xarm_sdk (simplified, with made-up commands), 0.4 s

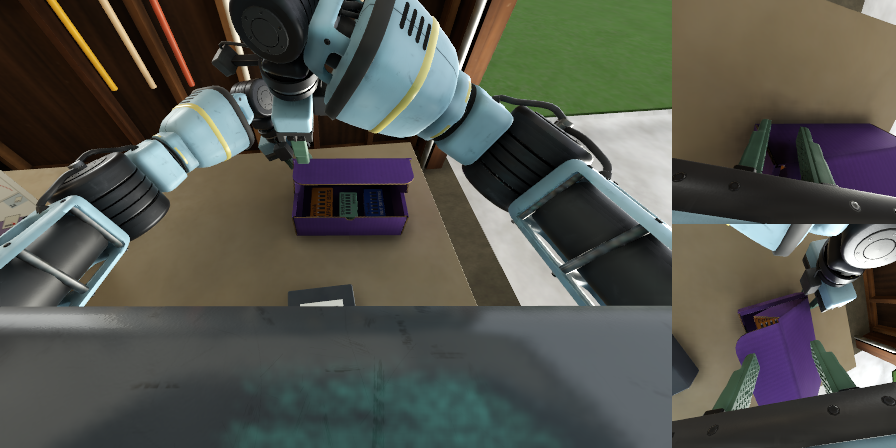R 490 54 1113, 30 1 -95, 95 -1 30, 60. L 626 79 915, 1 -40 -91, -1 -91 40, 30. Base. Head 0 56. Camera 124 0 1398, 56 0 -83, 0 -100 0
right.set_servo_cartesian([490.1, 54.1, 1112.8, 162.7, -0.6, 89.4])
right.set_gripper_position(460)
left.set_servo_cartesian([626.4, 79.2, 914.6, 156.2, -0.9, -0.4])
left.set_gripper_position(235)
base.move(0.0, 0.0, 0.0)
head.move(-0.1, 56.0)

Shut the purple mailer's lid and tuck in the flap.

right.set_servo_cartesian([485.7, 53.9, 1082.9, 164.7, -0.6, 90.0])
left.set_servo_cartesian([621.0, 73.8, 914.5, 156.2, -0.9, -0.4])
base.move(-0.2, 0.0, 0.0)
head.move(0.0, 56.0)
